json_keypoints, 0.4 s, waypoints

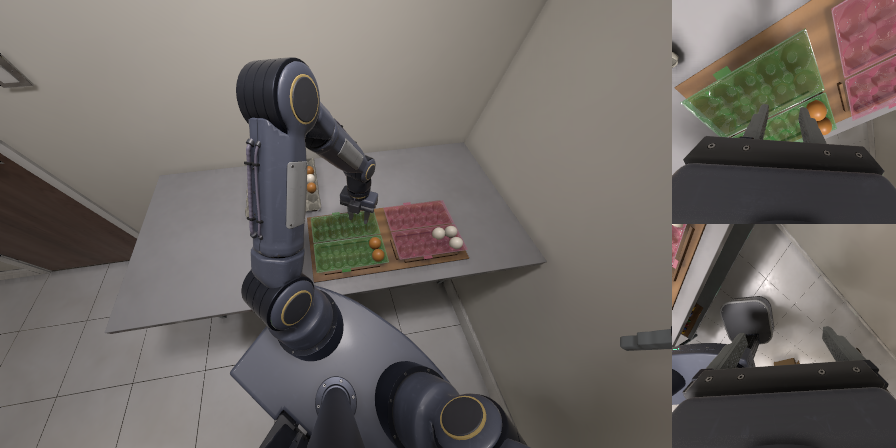R 326 -397 1156, 0 0 -100, 0 -100 0, 110. L 425 221 918, -2 -11 -99, 21 -97 10, 44. Base. Head 35 58. Camera 29 39 1567, 43 30 -85, 57 -82 0
{"right": {"points": [326.6, -397.3, 1275.8, 326.3, -332.1, 1155.9, 326.4, -462.1, 1155.6]}, "left": {"points": [427.0, 234.3, 1037.4, 431.3, 190.2, 921.4, 418.1, 252.1, 914.8]}, "base": [0.0, 0.0, 0.000], "head": [0.611, 1.013]}

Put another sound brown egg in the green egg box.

{"right": {"points": [326.1, -397.1, 1275.8, 326.0, -332.0, 1155.9, 326.0, -462.0, 1155.8]}, "left": {"points": [489.0, 359.3, 1036.9, 495.8, 331.6, 916.1, 469.8, 389.7, 918.0]}, "base": [0.0, 0.1, 0.000], "head": [0.610, 1.013]}
